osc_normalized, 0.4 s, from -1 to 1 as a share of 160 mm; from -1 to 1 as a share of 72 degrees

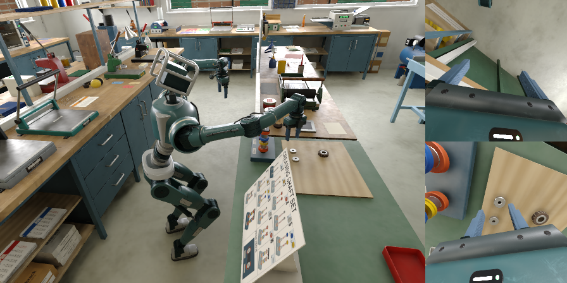R 591 -301 101, 0 0 -100, 100 8 0, 52. L 413 284 161, 0 0 -100, 0 100 0, 110. Base. Camera -134 -1245 807, 24 81 -54, 95 -31 -4

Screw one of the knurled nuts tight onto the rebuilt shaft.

[0.040, -0.066, -0.137, 0.003, 0.003, 0.064, 0.05, 0.000, 0.000, 0.000, 0.000, 0.000, 0.000, -1.00, 0.000, 0.000, 0.000]
